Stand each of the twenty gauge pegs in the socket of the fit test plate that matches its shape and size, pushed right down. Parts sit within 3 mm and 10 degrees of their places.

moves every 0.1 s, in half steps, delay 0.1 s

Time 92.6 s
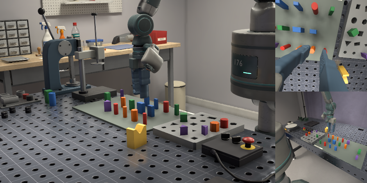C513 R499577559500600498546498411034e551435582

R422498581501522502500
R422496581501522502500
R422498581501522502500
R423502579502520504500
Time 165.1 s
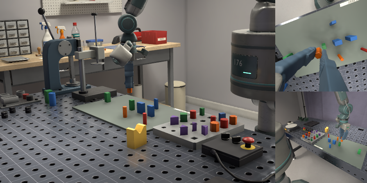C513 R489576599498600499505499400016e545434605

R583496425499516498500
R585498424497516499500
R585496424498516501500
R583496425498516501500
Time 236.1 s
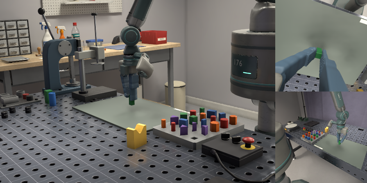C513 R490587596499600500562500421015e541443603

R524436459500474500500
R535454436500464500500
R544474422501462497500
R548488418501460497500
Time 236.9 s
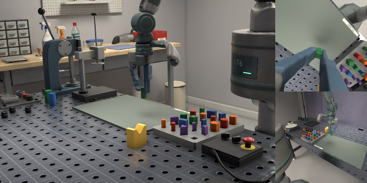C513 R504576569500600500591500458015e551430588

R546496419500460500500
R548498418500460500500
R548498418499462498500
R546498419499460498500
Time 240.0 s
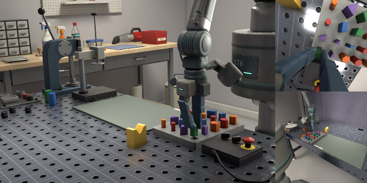C513 R540589504502600501578498563015e573445543

R499512503
R502514504
R502522504
R500528504
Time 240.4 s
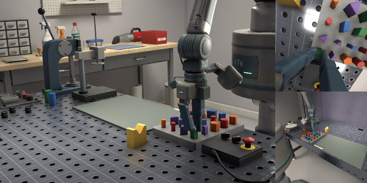C513 R540591504501600501578498563015e572447543

R499514503
hold
hold
R502502504500500500510
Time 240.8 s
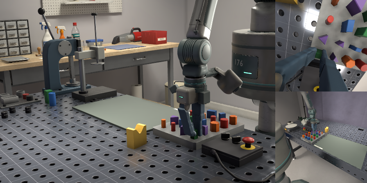C513 R540594504502600501578498563015e572450542

R502502504500500500506
hold
hold
hold
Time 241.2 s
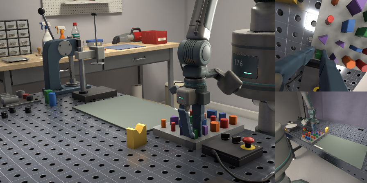C513 R540595504502600501578498563021e572450542

hold
R502494504
R502490504
R503478505
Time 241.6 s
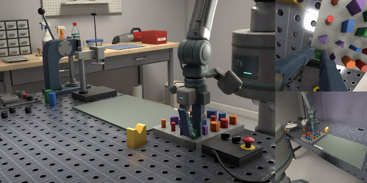C513 R540595504502600501578498563021e572450542

R502462504
R502438504
R505414506
R511400513499500503540
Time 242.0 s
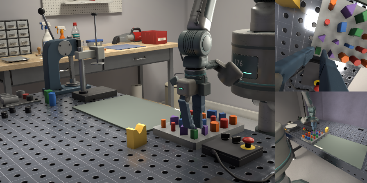C513 R541586504502600501578498563021e573444543

R521400525499500503540
R529412535499500503540
R530430538500500500540
R528450533500500500540
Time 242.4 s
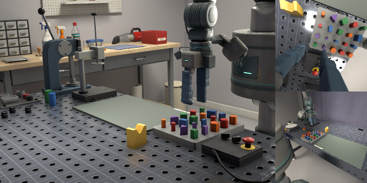C513 R545567509499600500578501563061e579427550

R520466526500500500524
R513480518
hold
hold
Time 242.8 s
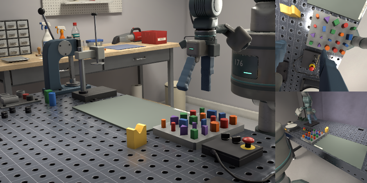C513 R549561514499600500578501563090e583418555

hold
hold
R502496504
hold
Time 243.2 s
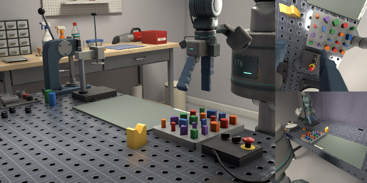C513 R548562514499600500578500563090e583418555

hold
hold
hold
hold
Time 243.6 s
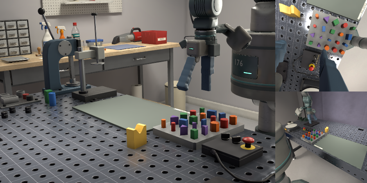C513 R549561514499600500578500563090e583418555

hold
hold
hold
hold
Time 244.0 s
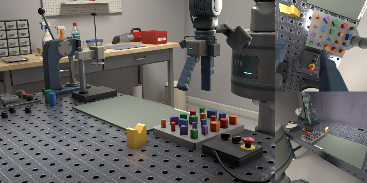C513 R549561514499600500578500563090e583418555

done
